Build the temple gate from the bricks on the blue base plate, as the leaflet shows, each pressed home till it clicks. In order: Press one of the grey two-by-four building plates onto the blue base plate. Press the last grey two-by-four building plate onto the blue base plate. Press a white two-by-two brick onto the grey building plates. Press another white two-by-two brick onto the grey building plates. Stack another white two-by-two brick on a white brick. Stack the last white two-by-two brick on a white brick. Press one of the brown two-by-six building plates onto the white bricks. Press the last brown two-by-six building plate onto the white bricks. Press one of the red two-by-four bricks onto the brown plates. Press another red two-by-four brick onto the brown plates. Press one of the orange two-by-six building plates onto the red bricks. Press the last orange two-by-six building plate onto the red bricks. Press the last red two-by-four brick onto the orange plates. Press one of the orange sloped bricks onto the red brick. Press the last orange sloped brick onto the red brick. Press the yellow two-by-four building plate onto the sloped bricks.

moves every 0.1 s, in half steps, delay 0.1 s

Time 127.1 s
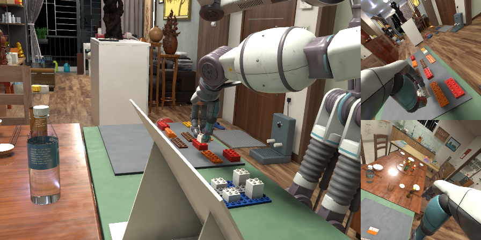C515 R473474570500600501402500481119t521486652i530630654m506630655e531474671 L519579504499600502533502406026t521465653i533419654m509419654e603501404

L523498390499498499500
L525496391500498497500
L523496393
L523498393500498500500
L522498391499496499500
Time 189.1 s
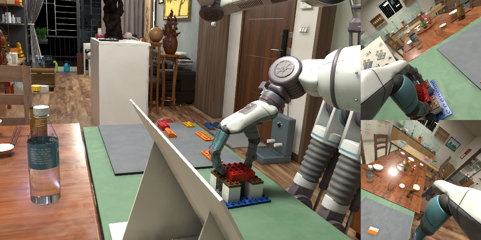C515 R473474570500600501402501481119t521486652i530630654m506630655e531474671 L535584458499600499593501537058t522481653i534403655m509403654e653510400

L501490501i500499500
L500478500t501500500m500499500
L500468500t500502500i500497500m500497500
L501468499t500505500i500496500m500496500
L501480501t499504500i500497500
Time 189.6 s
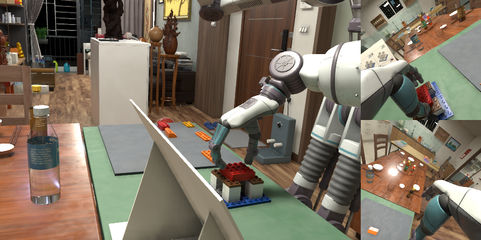C515 R473474570500600501402500481119t521486652i530630654m506630655e531474671 L535579458498600499593502537063t522483653i534401654m509400654e653508399

L500492500t500502500m500499500
hold
Lt500499500
L500500503t500497500i499502500m500502500
L499500513t500494500i499506500m500505500
L496500527t500491500i500509500m500508500
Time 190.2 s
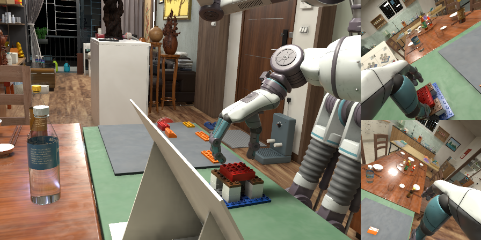C515 R473474570500600501402501481119t521486652i530630654m506630655e531474671 L536577458499600499593501537068t522486653i534398654m509398654e653507398

L490500549t500489500i500510500m500510500
L487502569501502499500t500489500i500510500m500511500e464552535
L484502592t500491500i500511500m500511500e453566549
L481502603t500491500i500511500m500511500e446576562
L479504610500500497500t500491500i500511500m500511500e442582575
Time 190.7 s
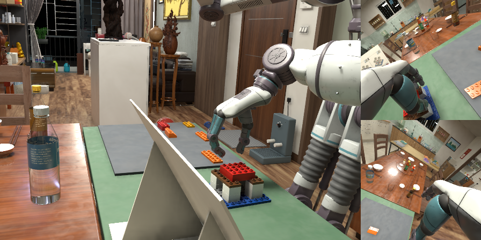C515 R473474570500600501402501481119t521486652i530630654m506630655e531474671 L533577472499600500593501537038t522472653i534413655m509413655e646518405

L479506613500502497500t500490500i500505500m500505500e439578577
L479508610t500492500i500505500m500505500e441570580
L482516602t500497500i500504500m500503500e447562577
L482522588501500499500i500501500m500501500e457550570
L487530572t500494498i499503499m500504498e469538559
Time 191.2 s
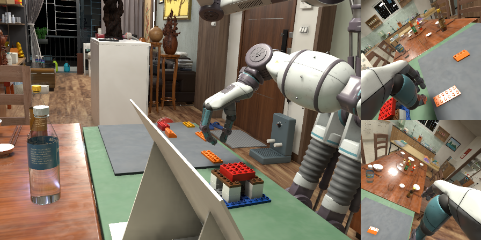C515 R473474570500600501402501481119t521486652i530630654m506630655e531474670 L528579500500600500593499536015t522460653i534425655m509424655e631537425

L493536549t499499500i500501500m500501500
L496538527500502500500t500498500i500501500m500501500
L499532510t500493498i500503499m500503499
L499520504t500501500i500499500m501500500
L500510500t500502501i500499501m500499501
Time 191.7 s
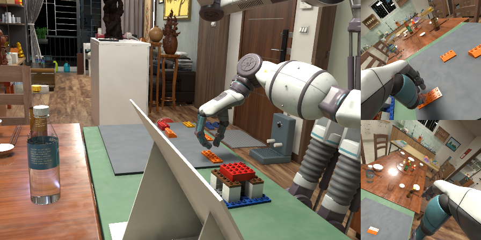C515 R473474570500600501402501481119t521486652i530630654m506630655e531474671 L526587512502600500594498535008t522456652i533427654m509427654e627544435

Lm500498501
hold
hold
L504502496
L507502493
